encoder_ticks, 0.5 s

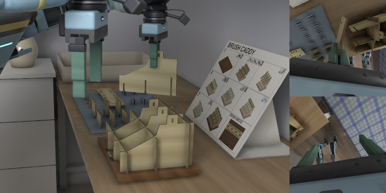R joints 146 54 -89 107 -70 105 -124, 462 -276 1042, 0 1 -100, 1 -100 -1, 110. L joints 142 51 -97 98 103 -97 35, 524 294 980, 0 2 -100, -21 -98 -1, 3. Torso joints 337. Base. Camera 637 -994 1200, -10 96 -24, 99 11 2
3707,2665,1040,3269,1257,3246,632,110,3665,2631,940,3163,3221,942,2445,3,337,0,0,2048

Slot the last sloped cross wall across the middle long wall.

3704,2666,1039,3271,1256,3244,632,110,3715,2553,938,3191,3288,941,2794,0,339,0,0,2048
